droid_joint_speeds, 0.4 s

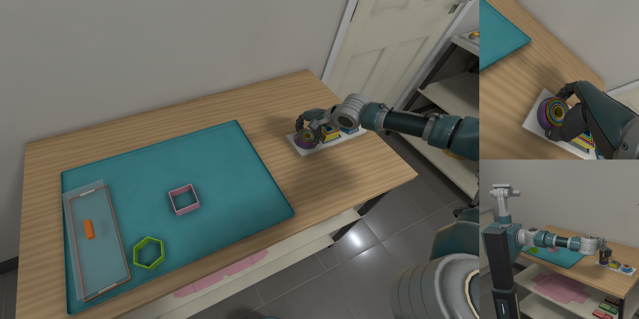R joints 93 102 -114 94 67 -35 32, 406 -594 862, 0 0 -100, 90 -43 0, 68, tips 16 4 124, 24 87 125, 6 87 125, -10 43 56, -22 41 51. Torso joints 686. Base. Camera 231 10 1493, 36 -47 -80, -77 -64 3

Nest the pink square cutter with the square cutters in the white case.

[0.03, 0.06, 0.20, 0.13, 0.02, -0.24, -0.03, 0.17, -0.002, -0.008, 0.000, 0.000, 0.013, 0.000, 0.000, 0.014, 0.000, 0.001, -0.005, 0.015, 0.001, -0.005, 0.018, 0.000, 0.000, 0.000, 0.000]
